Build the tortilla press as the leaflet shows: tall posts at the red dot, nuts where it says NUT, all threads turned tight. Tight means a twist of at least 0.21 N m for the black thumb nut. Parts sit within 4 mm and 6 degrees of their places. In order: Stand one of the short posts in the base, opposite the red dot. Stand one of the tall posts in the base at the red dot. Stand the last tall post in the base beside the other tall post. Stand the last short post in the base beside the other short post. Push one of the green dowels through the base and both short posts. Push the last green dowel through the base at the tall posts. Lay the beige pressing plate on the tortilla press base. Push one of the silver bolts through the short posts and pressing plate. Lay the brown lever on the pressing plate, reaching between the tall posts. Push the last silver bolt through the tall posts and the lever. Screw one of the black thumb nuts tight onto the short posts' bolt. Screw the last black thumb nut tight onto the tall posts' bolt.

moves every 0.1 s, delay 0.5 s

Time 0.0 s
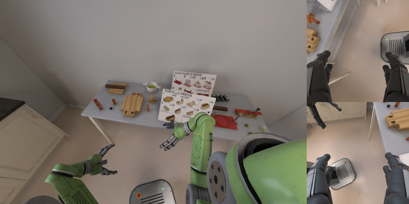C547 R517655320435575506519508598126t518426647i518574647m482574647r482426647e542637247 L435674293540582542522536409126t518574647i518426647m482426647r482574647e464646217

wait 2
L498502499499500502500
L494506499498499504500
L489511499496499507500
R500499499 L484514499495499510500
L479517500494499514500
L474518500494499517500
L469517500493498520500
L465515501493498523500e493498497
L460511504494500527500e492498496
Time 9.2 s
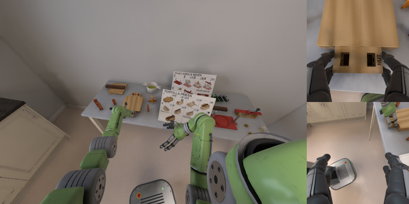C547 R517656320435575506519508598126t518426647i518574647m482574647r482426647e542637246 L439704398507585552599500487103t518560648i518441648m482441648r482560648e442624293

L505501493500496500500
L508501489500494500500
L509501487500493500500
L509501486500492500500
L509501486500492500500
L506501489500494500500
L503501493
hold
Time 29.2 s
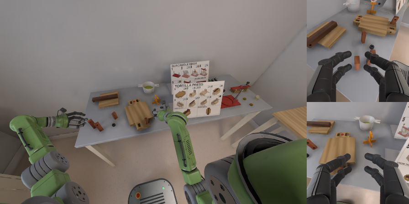C547 R508645361470562572592500538032t518476646i518524646m482524646r482476647e545644251 L378655351556564552568500427031t518523647i518477647m482477647r482523647e403616269

L502514500
L502507499
L501502499
L501499499
hold
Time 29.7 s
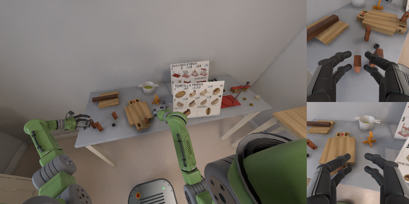C547 R508645361470562572592500538032t518476646i518524646m482524646r482476647e545644251 L380665353552564556573500432031t518523647i518477647m482477647r482523647e406620268

Lt500497500i500503500m500503500r500497500
Lt500491500i500509500m500505500r500492500
Lt500492500i500505500m500505500r500490500
Li500506500m500505500r500495500
Lt500496500i500505500m500505500r500495500
Lm500506500
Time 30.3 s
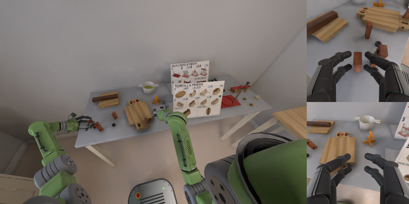C547 R508645361470562572592500538032t518476646i518524646m482524646r482476647e545644251 L380670354552565556573500432031t518523647i518477647m482477647r482523647e406622268

Lt500488495i500517493m500516493r500483493
Lt500477488i500531482m500531483r500468482
L501498499t500476487i500532481m500532482r500467481
L501491500t500480490i500528485m500526486r500472485
L501484500t500481491i500526486m500525487r500473486
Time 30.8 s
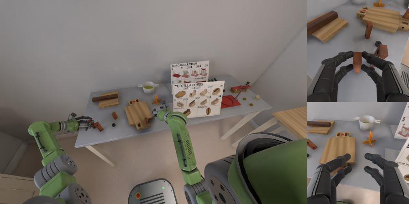C547 R508645361470562572592500538032t518476646i518524646m482524646r482476647e545644251 L380670354552565556573500432016t518515647i518483647m482483647r482515647e406622268

L501481499t500482491
L502483498
L501488499
hold
Lt500481490i500527486m500526487r500472485
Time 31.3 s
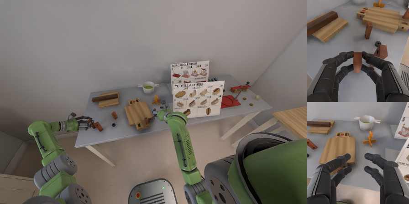C547 R508645361470562572592500538032t518476646i518524646m482524646r482476647e545644251 L380668354552564556573500432012t518513646i518486646m482485646r482513646e406621268

hold
L502498500
L506490503500498500500t500480489i500529484m500528485r500470483
L511480508499496500500t500478489i500531483m500529484r500469482
L520470515498492501500i500531482m500530483r500468481e517502501
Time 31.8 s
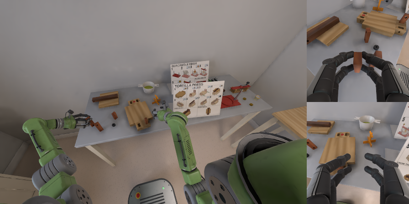C547 R508645361470562572592500538032t518476646i518524646m482524646r482476647e545644251 L380662354552565556573500432012t518513646i518486646m482485646r482513646e406619268

L529464523497488502500t500477488i500533481m500532482r500467480e524503500
L540465532497482502500e531505502
L547469539497477502500e535505504
L552478542497474502500
L553485544498473502500
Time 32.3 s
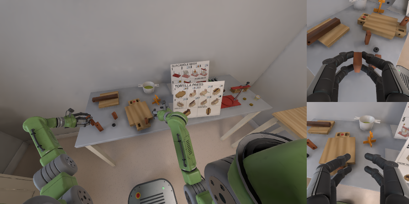C547 R508645361470562572592500538032t518476646i518524646m482524646r482476647e545644251 L382658355551565557575500434012t518513646i518486646m482485646r482513646e408619268

L554493545500471501500
L554498546501470501500
L554502545503471501500
L554504545504473501500
L552509544505475501500
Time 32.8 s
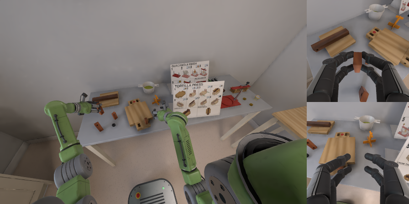C547 R508646361470562572592500538032t518476646i518524646m482524646r482476647e545644251 L401643373527570566593499463012t518513646i518486646m482485646r482513646e424622269

L548514541505478501500
L539524532504485501500
L528530523503491501500
L514530511
L504523502501498500500
